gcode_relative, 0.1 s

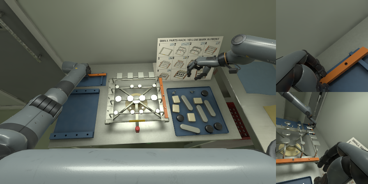R 520 -298 229, -14 22 -97, 58 81 10, 22, tips 17 27 124, 25 66 125, 6 66 124, -13 40 67. L 690 372 28, 1 0 -100, -100 -4 -1, 13, tips 17 -31 123, 25 -61 124, 6 -61 124, -13 -40 64. Base. Head 0 60. Camera 117 0 753, 50 0 -87, 0 -100 0

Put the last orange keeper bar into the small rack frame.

T1 G91 G1 X0.0 Y0.0 Z0.0 A0.0 B0.0 C0.0 S22.0
T2 G91 G1 X-1.9 Y-1.3 Z7.2 A0.0 B0.0 C-1.0 S0.2
T2 M100 (index) 0.1 1.4 -0.6
